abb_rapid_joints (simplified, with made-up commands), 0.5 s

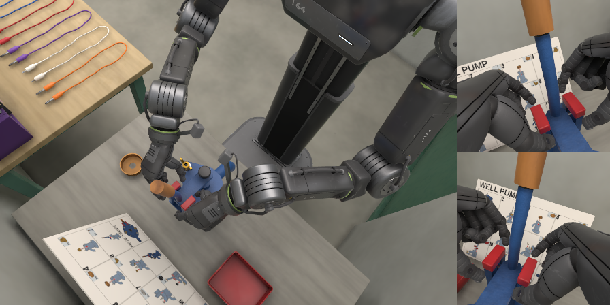R joints 18 17 -31 105 23 -64 47, 523 -31 294, 1 50 -86, 100 -1 0, 30, tips 13 10 104, 13 69 105, 5 37 63, -8 34 56, -18 33 51. L joints 19 16 -32 104 23 -64 46, 524 24 294, -1 -50 -87, -100 1 0, 31, tips 13 -10 105, 13 -69 105, 5 -36 62, -8 -34 56, -18 -33 50. Torso joints 898. Base. Camera 616 144 962, -34 -20 -92, -68 73 9
T_ROB_R: MoveAbsJ [18.4,17.2,-31.3,104.7,23.0,-63.8,47.0], v10, fine, tool0;
T_ROB_R: g_MoveTo 30.5;
T_ROB_R: Set_thumb [12.7,9.6,104.4];
T_ROB_R: Set_index [12.8,68.7,105.3];
T_ROB_R: Set_middle [5.0,36.6,62.5];
T_ROB_R: Set_ring [-8.3,33.8,55.7];
T_ROB_R: Set_little [-17.9,32.8,50.6];
T_ROB_L: MoveAbsJ [19.2,16.3,-31.8,103.7,23.4,-64.2,46.0], v10, fine, tool0;
T_ROB_L: g_MoveTo 30.7;
T_ROB_L: Set_thumb [12.7,-9.6,104.5];
T_ROB_L: Set_index [12.8,-69.2,105.3];
T_ROB_L: Set_middle [5.1,-36.4,62.2];
T_ROB_L: Set_ring [-8.3,-33.7,55.7];
T_ROB_L: Set_little [-18.2,-33.1,50.2];
Set_torso [898.1];
Set_base [0.0,0.0,0.0];

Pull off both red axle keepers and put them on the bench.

T_ROB_R: MoveAbsJ [18.5,17.2,-31.5,104.6,22.8,-64.4,47.1], v10, fine, tool0;
T_ROB_R: g_MoveTo 21.8;
T_ROB_R: Set_thumb [12.7,15.6,104.4];
T_ROB_R: Set_index [12.8,63.7,105.3];
T_ROB_R: Set_middle [5.0,37.3,62.6];
T_ROB_R: Set_ring [-8.5,33.9,56.2];
T_ROB_R: Set_little [-17.6,33.6,50.2];
T_ROB_L: MoveAbsJ [19.0,16.3,-31.8,103.7,23.2,-64.1,46.0], v10, fine, tool0;
T_ROB_L: g_MoveTo 22.9;
T_ROB_L: Set_thumb [12.7,-14.6,104.5];
T_ROB_L: Set_index [12.8,-64.2,105.3];
T_ROB_L: Set_middle [5.0,-35.9,62.4];
T_ROB_L: Set_ring [-8.5,-33.8,56.2];
T_ROB_L: Set_little [-17.9,-33.4,50.0];
Set_base [0.0,-0.1,0.0];
